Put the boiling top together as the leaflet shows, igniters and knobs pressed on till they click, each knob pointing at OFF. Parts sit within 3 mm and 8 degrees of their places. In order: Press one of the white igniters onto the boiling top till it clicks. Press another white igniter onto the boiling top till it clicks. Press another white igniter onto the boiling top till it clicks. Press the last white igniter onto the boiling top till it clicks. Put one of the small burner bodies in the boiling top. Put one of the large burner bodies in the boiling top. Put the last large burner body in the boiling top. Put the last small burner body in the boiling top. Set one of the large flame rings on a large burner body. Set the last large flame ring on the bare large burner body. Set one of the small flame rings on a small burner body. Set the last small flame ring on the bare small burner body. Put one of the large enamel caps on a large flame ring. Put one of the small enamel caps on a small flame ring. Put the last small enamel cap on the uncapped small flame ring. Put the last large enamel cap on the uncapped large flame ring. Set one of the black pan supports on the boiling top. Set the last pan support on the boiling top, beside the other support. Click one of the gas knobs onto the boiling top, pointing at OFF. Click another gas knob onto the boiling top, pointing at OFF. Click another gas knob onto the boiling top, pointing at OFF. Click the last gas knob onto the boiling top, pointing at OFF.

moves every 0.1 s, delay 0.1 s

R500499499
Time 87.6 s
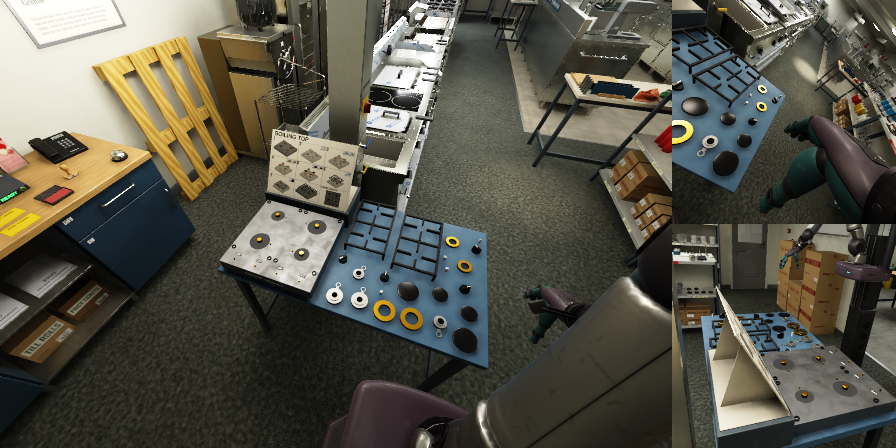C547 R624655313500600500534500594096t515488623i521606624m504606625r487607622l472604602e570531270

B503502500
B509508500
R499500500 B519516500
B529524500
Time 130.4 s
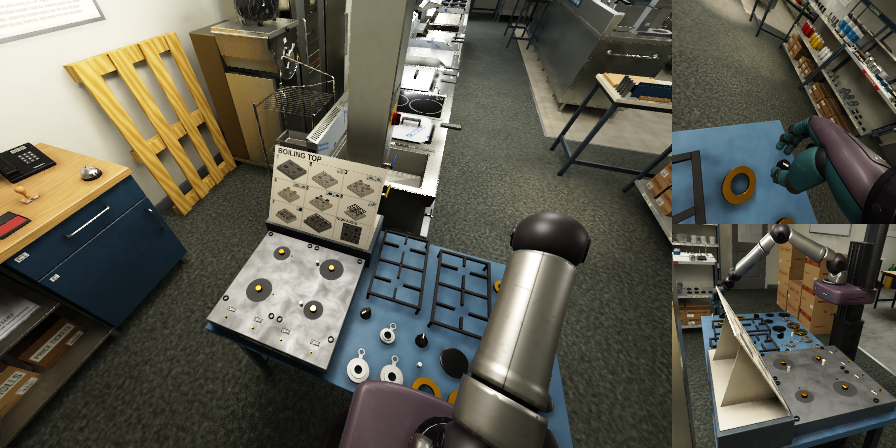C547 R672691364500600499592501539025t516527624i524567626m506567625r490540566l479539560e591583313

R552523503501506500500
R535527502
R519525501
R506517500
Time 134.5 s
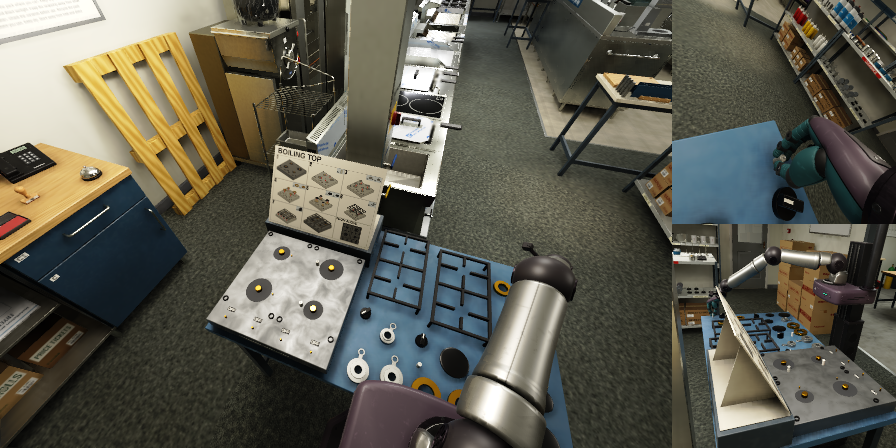C547 R687710365500600500594500534003t515537624i524554626m506557625r490540562l479539556e602608311

R495465500i499495498r500500497l500500498
R489452501
R479446503t501508498r500501497l500501498
R468448505
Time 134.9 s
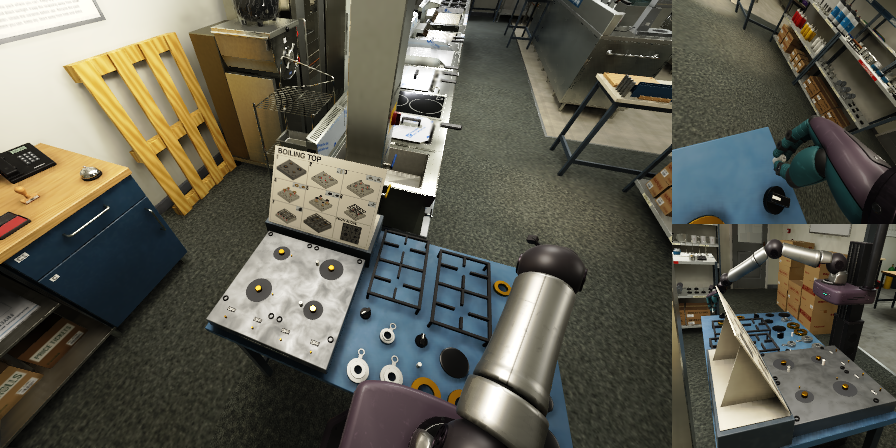C547 R684696365500600500594500534003t515537624i524553625m506556625r490540559l479540553e598595312

R456459507t501509497m500494497l500501498
R450471508t502510497i498495498m500493497r499501499
R454484507t502511497i498494498l500501499
R465492506m499493497r500501499
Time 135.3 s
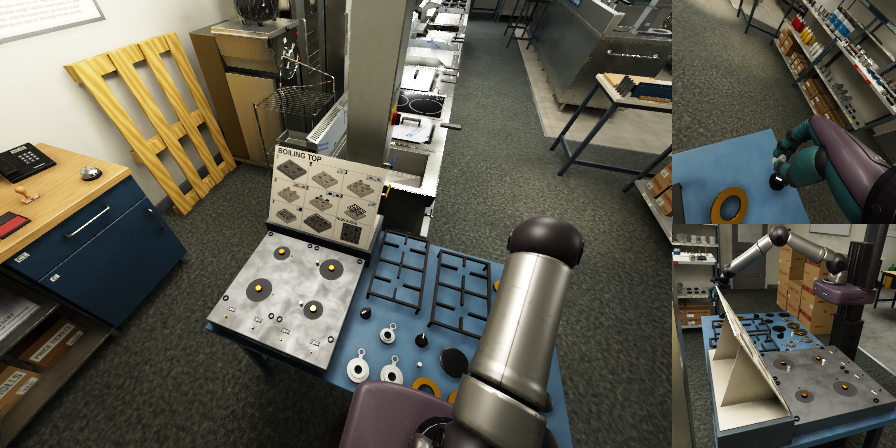C547 R669685368500600500594500534003t515537624i524553625m507556625r490541557l478541552e586580315

R479497503r500501499l500501499
R491498501
hold
hold
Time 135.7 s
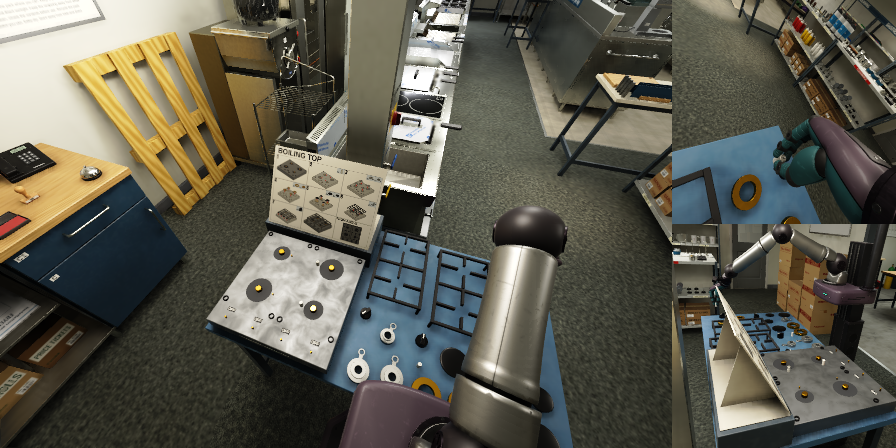C547 R664684369500600500594500534003t515537624i524553626m506556625r490542556l478542551e581579316

hold
B499504500
B497511500
B494519500
B492527500
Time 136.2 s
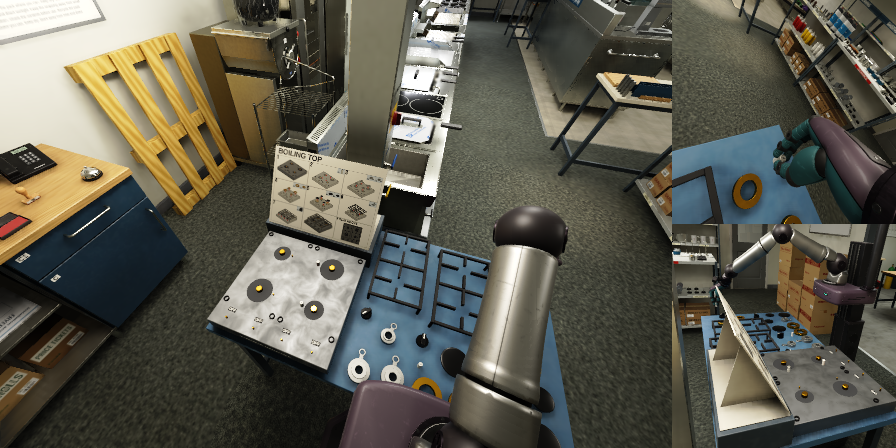C547 R664684369500600500594500534003t515537624i524553626m506556625r490542556l478542551e579579316

B490534500
B488541500
Rt500511496r500501500 B486547500
B484553500
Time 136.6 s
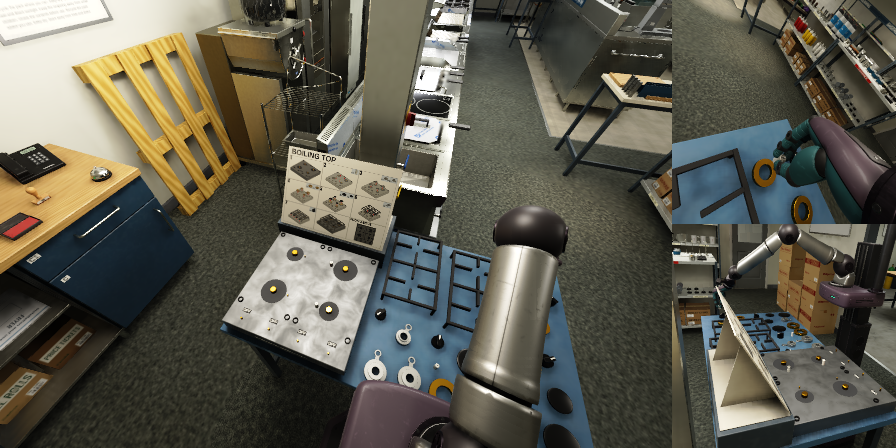C547 R664684369500600500594500534003t515537624i524553626m506556625r490542556l478542551e578579316

B482558500
B481563500
B480567500
B479569500
